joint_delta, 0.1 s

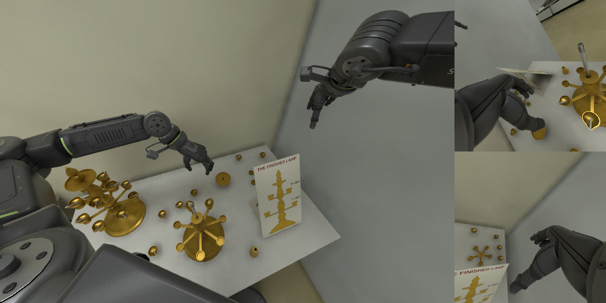R joints 131 29 -115 99 -90 67 -110, 556 -81 1206, 0 0 -100, 100 0 0, 81, tips 13 -10 103, 18 89 104, 3 90 105, -11 90 102, -24 88 86. L joints 74 76 -78 121 109 -59 -43, 404 223 1018, 0 0 -100, -18 98 0, 50, tips 12 -8 105, 20 -71 106, 6 -71 105, -9 -34 55, -18 -33 50. Torso joints 768. Base. Camera 130 27 1440, 66 22 -72, 32 -95 0

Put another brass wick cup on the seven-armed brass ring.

L500500500500500500501501t500499500i500500500m500500500r500500499l501500499 B500488543
